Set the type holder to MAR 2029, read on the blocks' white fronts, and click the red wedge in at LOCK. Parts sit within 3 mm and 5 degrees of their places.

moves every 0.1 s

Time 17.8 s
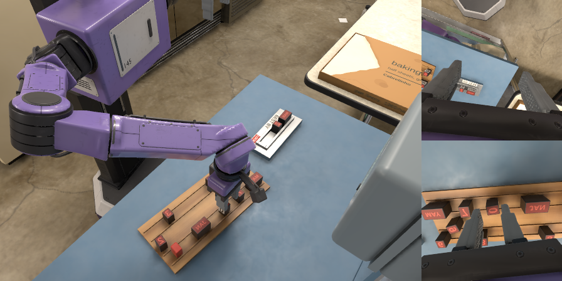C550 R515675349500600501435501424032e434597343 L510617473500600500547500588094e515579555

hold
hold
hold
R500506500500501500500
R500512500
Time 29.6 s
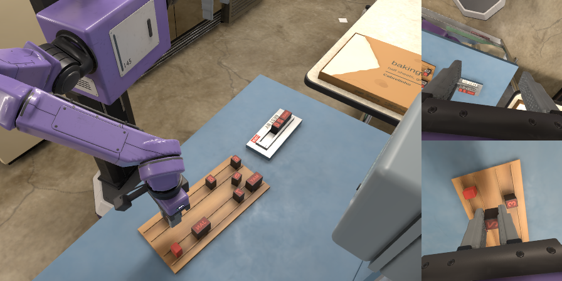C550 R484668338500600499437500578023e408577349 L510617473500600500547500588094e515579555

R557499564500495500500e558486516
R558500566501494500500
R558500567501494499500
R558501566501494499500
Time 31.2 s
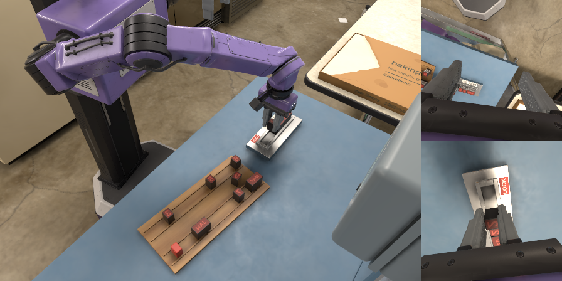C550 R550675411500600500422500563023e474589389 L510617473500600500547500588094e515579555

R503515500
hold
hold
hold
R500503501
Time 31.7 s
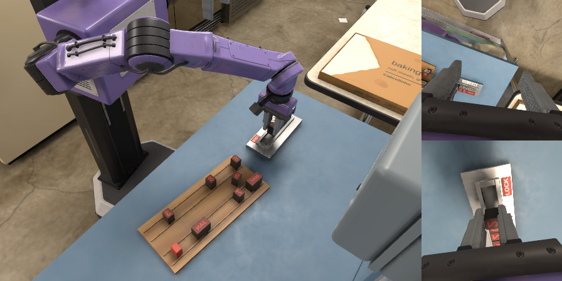C550 R550678411500600500422500563023e475591390 L510617473500600500547500588094e515579555

R501505502
R501508502
R501509501
R501510501
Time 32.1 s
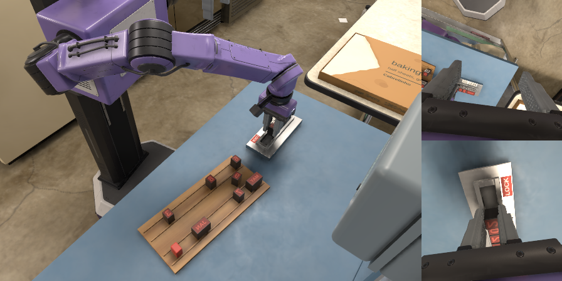C550 R551680411500600500422500563023e476592390 L510617473500600500547500588094e515579555

R501510501
R501507501
hold
hold
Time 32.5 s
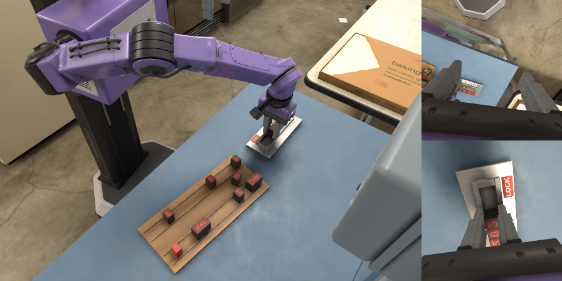C550 R551682412500600500422500563023e476594391 L510617473500600500547500588094e515579555

hold
R500500500500500500510
R500500500500500500509
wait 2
R499499500
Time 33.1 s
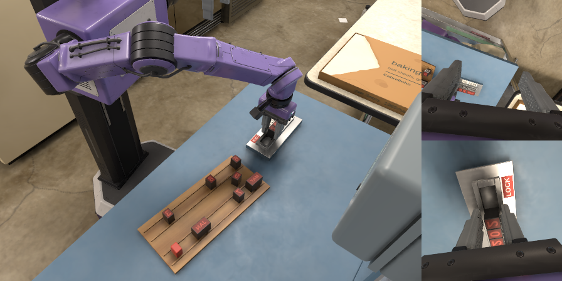C550 R551682412500600500422500563032e477594391 L510617473500600500547500588094e515579555

R499493500
R500485500
R500475500
R499469497500503500500
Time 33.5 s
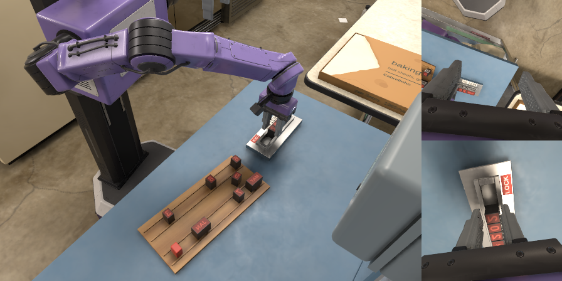C550 R551677412501600500422500563032e476592391 L510617473500600500547500588094e515579555

R490471487500515501500e486479490
R480478473500529501500
R468490459500545501500
R461499448500555500500
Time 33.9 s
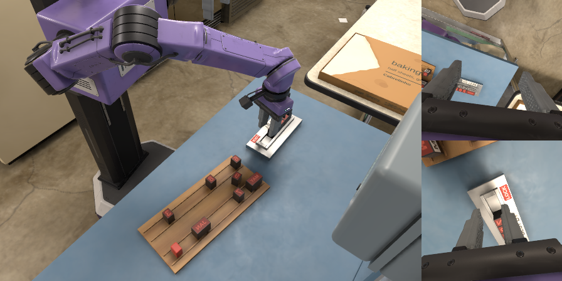C550 R544671403500600500447500585032e470584387 L510617473500600500547500588094e516579555

R457505443500561500500
R456507442500564500500
R456508442500563501500
R458508444500561501500
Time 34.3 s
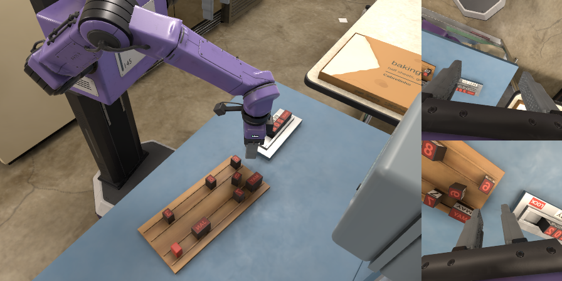C550 R532673387501600500505500600032e461573383 L510617473500600500547500588094e516579555

R465506453500551501500e481485493
R473505464500539500500
R484503479500523500500
hold
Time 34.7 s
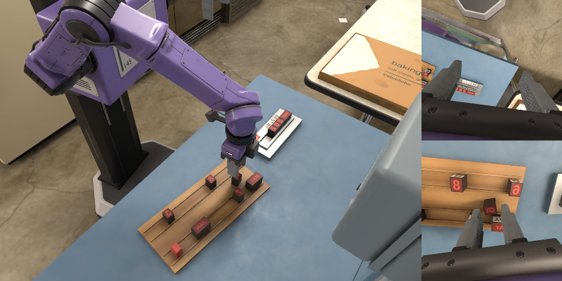C550 R522675373500600500553500584032e455569381 L510617473500600500547500588094e515579555

R498500497
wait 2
R500500500500500500500
R499503500
R499508501
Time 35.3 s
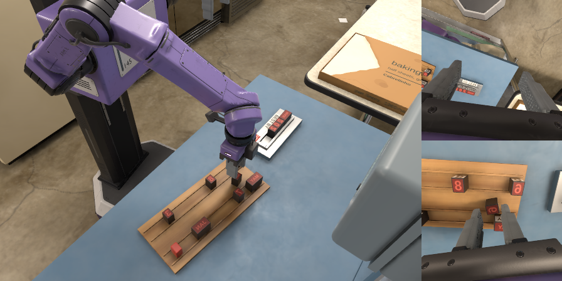C550 R522675373500600500555500584032e455569381 L510617473500600500547500588094e515579555

R499515501
R500520501
R500522500
R500521500
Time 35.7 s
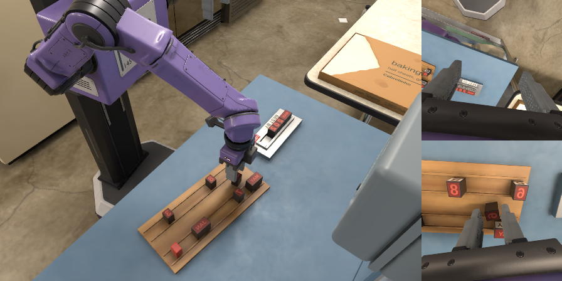C550 R521680373500600500555500584032e458571381 L510617473500600500547500588094e515579555

R500516500
R499510500
hold
hold
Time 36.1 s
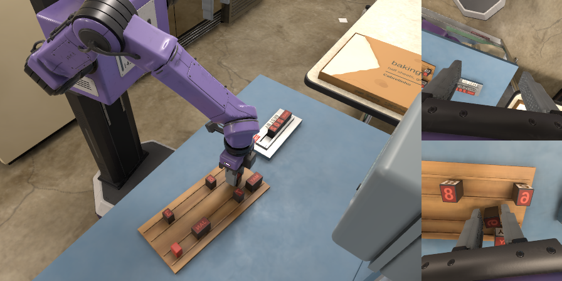C550 R521685373500600500555500584032e459573380 L510617473500600500547500588094e515579555

hold
R500500500500500500468
hold
hold
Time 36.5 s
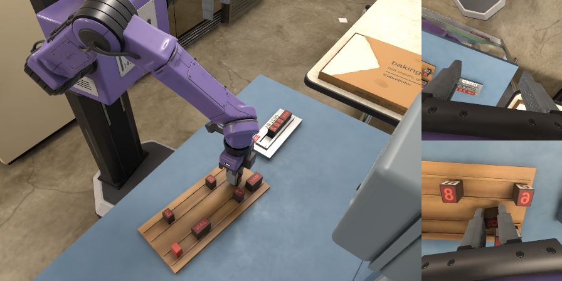C550 R521685373500600500555500584023e459573380 L510617473500600500547500588094e515579555

hold
R500498500
R500491500
R500481500
R500468500
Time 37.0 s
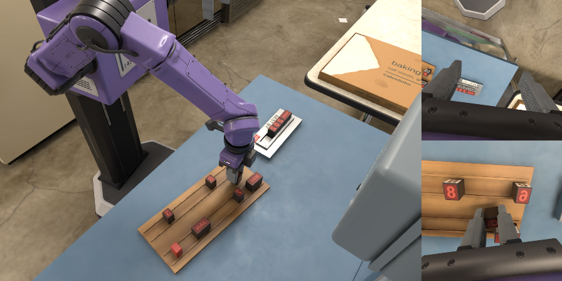C550 R521682373500600500555500584023e458572381 L510617473500600500547500588094e515579555

R501459502500497500500
R509460512500485500500
R518468524500470501500
R528481537500455501500
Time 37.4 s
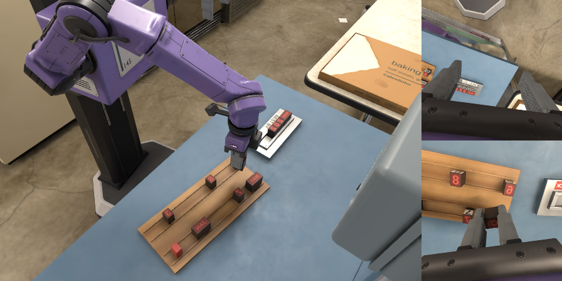C550 R523670376500600500543500590023e454568382 L510617473500600500547500588094e515579555

R533491544500446501500
R536498547500442500500
R537500549500440499500e525527501
R537500549501440499500
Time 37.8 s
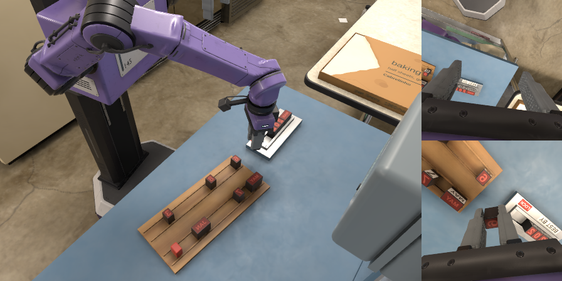C550 R536668393499600500474500597023e461574383 L510617473500600500547500588094e515579555

R536501548501441499500
R531509541501449499500
R525519533500459499500
R515526521500474499500
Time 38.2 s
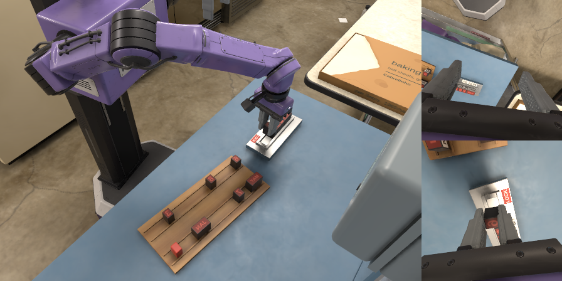C550 R546672405499600500427500568023e470584385 L510617473500600500547500588094e515579555

R508526511
R502519503
hold
R500504500500500500500
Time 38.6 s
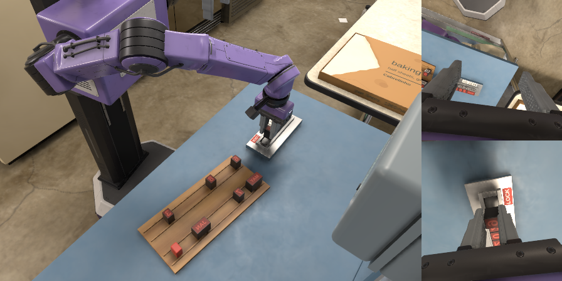C550 R547677407500600500422500563023e473589386 L510617473500600500547500588094e515579555

R500501500
R500500500
hold
R500501501
R501503502
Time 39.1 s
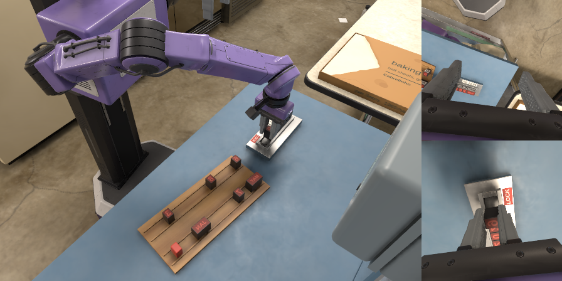C550 R547678407500600500422500563023e473589386 L510617473500600500547500588094e515579555

R501506503
R501508502
R501510501
R501511501
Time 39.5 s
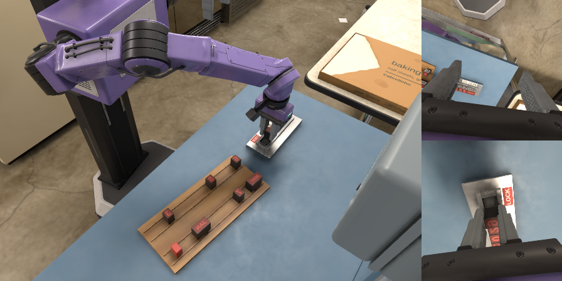C550 R548680408500600500422500563023e474591387 L510617473500600500547500588094e515579555

R501509501
hold
hold
hold
hold
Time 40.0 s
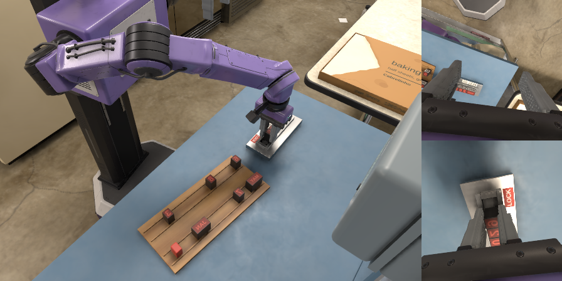C550 R548682408500600500422500563023e475592387 L510617473500600500547500588094e515579555

R500500500500500500510
R500500500500500500509
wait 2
R499497500
R499490500
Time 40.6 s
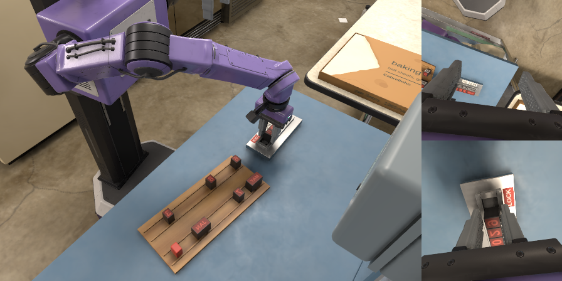C550 R548682408500600500422500563032e475592387 L510617473500600500547500588094e515579555

R500480500
R500471500
R495468493500501500500
R485473480
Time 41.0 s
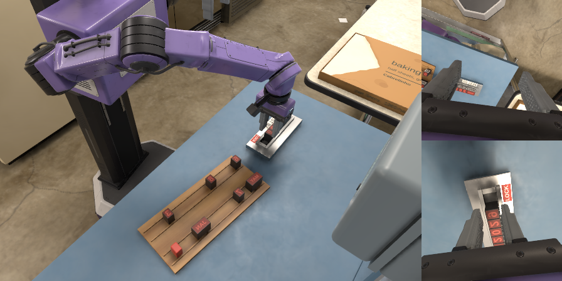C550 R548675408500600500422500563032e473588387 L510617473500600500547500588094e515579555

R473482463500502500500e474476469
R461492448500502500500e466477459
R454499438500503500500e460480454
R450503433500503501500e456483454
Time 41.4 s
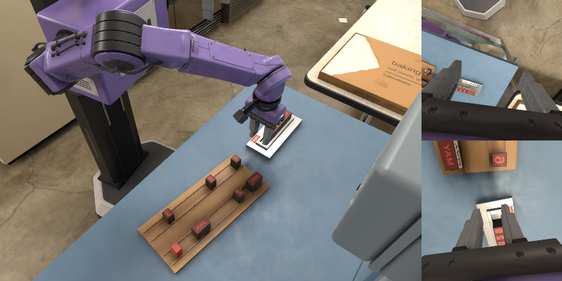C550 R537670394501600500424501565032e463580376 L510617473500600500547500588094e515579555

R449505432500503501500e454487456
R448505431500503501500e453491458
R448506431500503501500e451495461
R448505431500503501500e449499463
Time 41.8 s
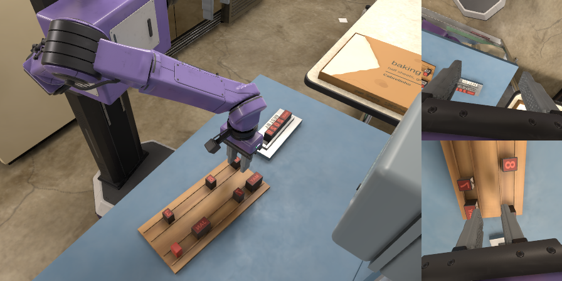C550 R523672375501600500426500567032e447577362 L510617473500600500547500588094e516579555

R448506431500503501500e449503466
R448505431500503501500e448506469
R448506431500504501500e448509472
R448505431e448511476
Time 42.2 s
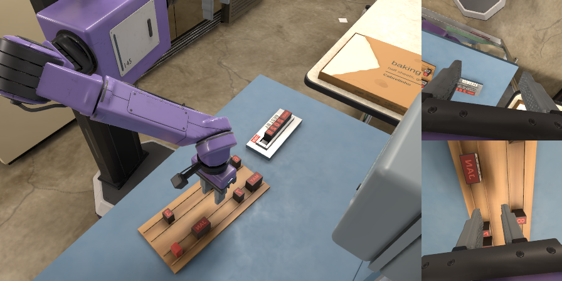C550 R507673353501600501428500569032e430578352 L510617473500600500547500588094e516579555

R449506432499503501500e451514479
R452505435499503501500e454516482
R458505444499503501500
R467504456
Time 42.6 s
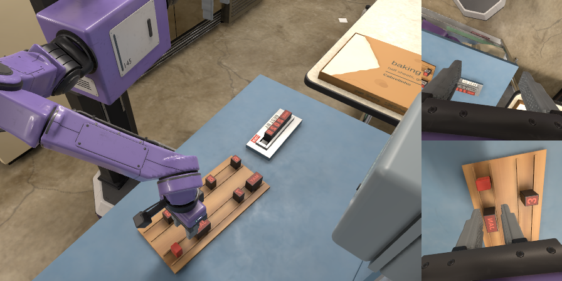C550 R489675330501600501431500572032e415583345 L510617473500600500547500588094e515579555

R478503471
R488501484
hold
hold
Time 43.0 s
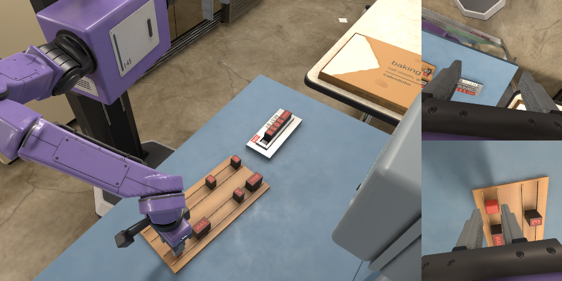C550 R483675322500600500431500573032e410585344 L510617473500600500547500588094e516579555

hold
hold
R500506500500501500500
R500512500500502500500
R500519500
